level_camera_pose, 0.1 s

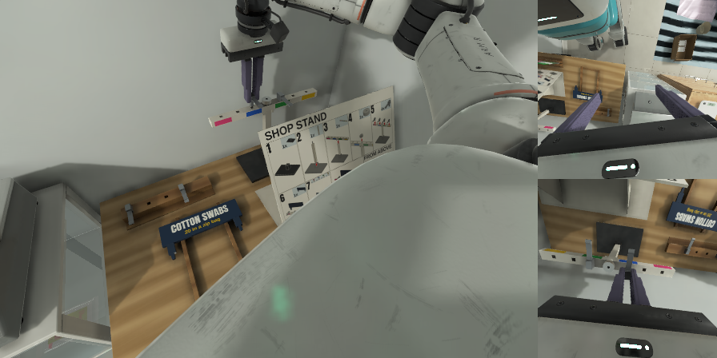R -46 316 562, -8 98 15, -88 0 -48, 13. L -307 112 -21, 0 100 0, -70 0 -72, 128. Base. Head -46 50. Camera 574, 0 76 65, 100 0 0
R488579391492598515412500452013 L423528245500600500430500428128 B500500500 E500500

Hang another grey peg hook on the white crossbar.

R488581391492598515412500452000
